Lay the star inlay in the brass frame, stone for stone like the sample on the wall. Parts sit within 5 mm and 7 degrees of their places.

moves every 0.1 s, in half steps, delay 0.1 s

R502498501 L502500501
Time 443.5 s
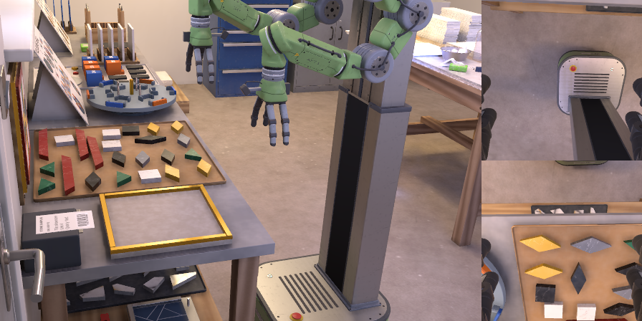C523 R473620690500600500532500405126t518426647i518574647m482574647r482426647e538585722 L526638614500600500468500595126t518574647i518426647m482426647r482574647e596594640

B503501504
B511505513
B521511526
B531517539
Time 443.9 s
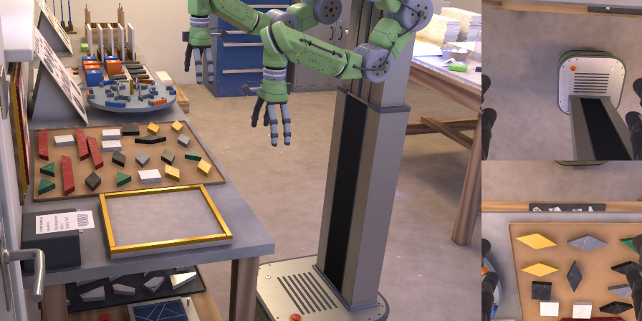C523 R472620686500600499534500406126t518426647i518574647m482574647r482426647e536585720 L527638612500600500466500594126t518574647i518426647m482426647r482574647e596594639

L493504487 B540522551
B547526560
R496502491 B552529565
B554531569
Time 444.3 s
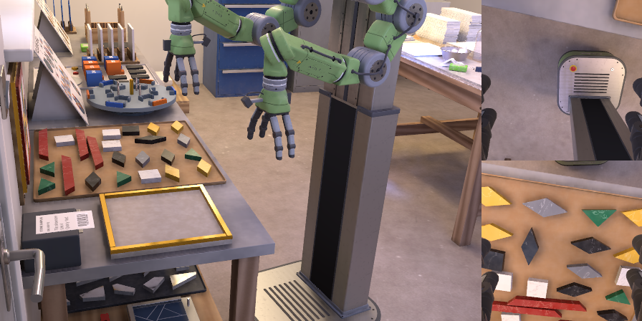C523 R460620652500600500549500413126t518426647i518574647m482574647r482426647e520585698 L526638587500600500451500587126t518574647i518426647m482426647r482574647e591594627

B555532571
B553531569
B549528564
B544525557
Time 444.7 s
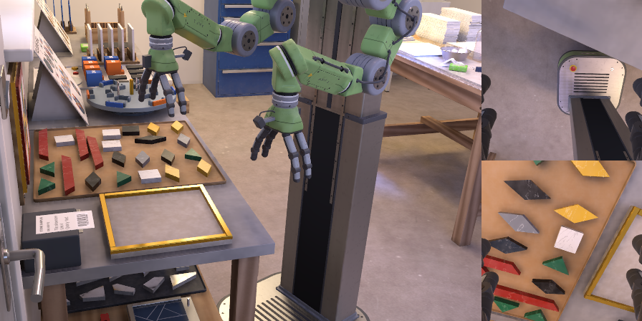C523 R453621605500600500565500424126t518426647i518574647m482574647r482426647e503585663 L531638555500600500435500576126t518574647i518426647m482426647r482574647e587594608

L503498505 B537520548
B529515536
B518509523
B508504510
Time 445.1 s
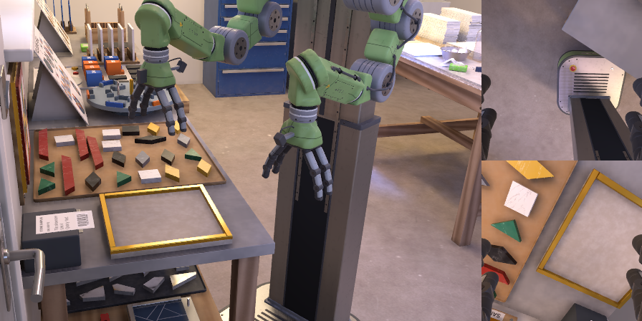C523 R455621575500600501575500434126t518426647i518574647m482574647r482426647e495585637 L538639535500600501425500566126t518574647i518426647m482426647r482574647e586594595

hold
hold
hold
hold
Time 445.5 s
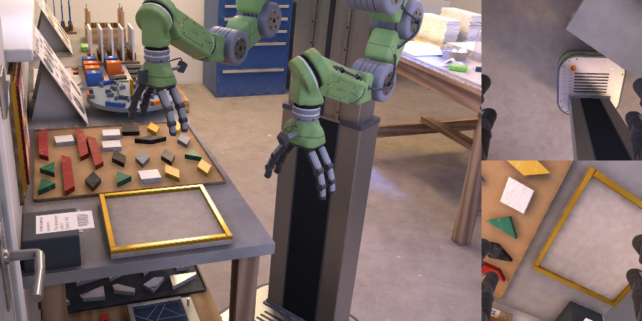C523 R455620575500600500575500434126t518426647i518574647m482574647r482426647e495585634 L539638536500600500425500566126t518574647i518426647m482426647r482574647e587594594

hold
hold
hold
hold
